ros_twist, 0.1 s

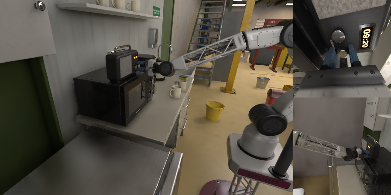R 824 110 335, 100 0 0, 0 0 100, 35. Camera 397 1041 575, 34 -85 -41, -93 -38 2

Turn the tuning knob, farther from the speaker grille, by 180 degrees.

twist: {linear: {x: 0.000, y: 0.000, z: 0.000}, angular: {x: 0.00, y: 0.00, z: 0.00}}
gripper: {position: 0.000}
